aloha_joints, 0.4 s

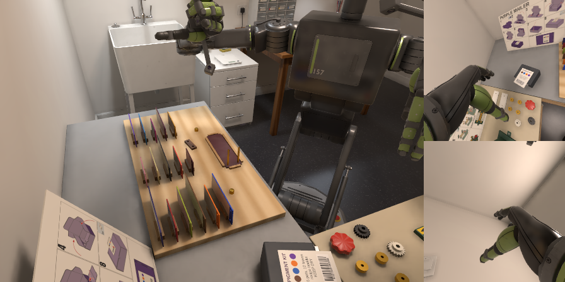R joints 77 65 -57 111 -1 -15 10, 596 -245 484, 98 -13 16, 5 92 39, 96, tips 15 -12 123, 23 106 124, 6 106 125, -10 40 66, -22 39 60. L joints 100 34 -63 88 67 -100 47, 559 166 365, 0 0 -100, -100 0 0, 96, tips 15 12 123, 21 -106 124, 4 -106 125, -13 -107 122, -28 -104 102. Torso joints 384. Base. Camera 1046 66 618, -71 -39 -59, -48 88 0
[1.747, 0.586, -1.092, 1.529, 1.170, -1.745, 0.814, 1.00, 0.015, 0.012, 0.123, 0.021, -0.106, 0.124, 0.004, -0.106, 0.125, -0.013, -0.107, 0.122, -0.028, -0.104, 0.102, 1.337, 1.134, -0.992, 1.941, -0.014, -0.259, 0.181, 1.00, 0.015, -0.012, 0.123, 0.023, 0.106, 0.124, 0.006, 0.106, 0.125, -0.010, 0.040, 0.066, -0.022, 0.039, 0.060, 0.384, 0.000, 0.000, 0.000]

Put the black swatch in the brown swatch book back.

[1.740, 0.590, -1.094, 1.537, 1.167, -1.741, 0.818, 1.00, 0.015, 0.012, 0.123, 0.021, -0.106, 0.124, 0.004, -0.106, 0.125, -0.013, -0.107, 0.122, -0.028, -0.104, 0.102, 1.135, 1.186, -0.881, 1.958, 0.353, -0.720, 0.694, 1.00, 0.015, -0.012, 0.123, 0.023, 0.106, 0.124, 0.005, 0.106, 0.125, -0.010, 0.040, 0.067, -0.021, 0.039, 0.059, 0.388, 0.000, 0.000, 0.000]
